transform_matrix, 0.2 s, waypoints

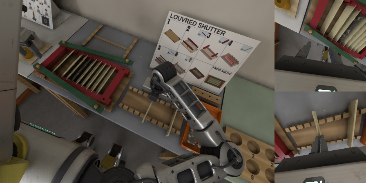R 386 -238 948, 0 0 -100, -11 -99 0, 5. L 354 322 1043, 0 0 -100, 16 -99 0, 60. Base. Camera 127 -220 1486, 45 11 -89, 34 -94 6
right matrix: 0.994 -0.107 0.003 0.386 -0.107 -0.994 -0.001 -0.238 0.003 0.001 -1.000 0.948; gripper: 0.005
left matrix: 0.987 0.162 0.002 0.354 0.162 -0.987 -0.003 0.322 0.001 0.003 -1.000 1.043; gripper: 0.060
base: 0.000 0.000 0.000

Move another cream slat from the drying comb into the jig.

right matrix: 0.994 -0.107 0.002 0.389 -0.107 -0.994 0.030 -0.222 -0.001 -0.030 -1.000 0.976; gripper: 0.000
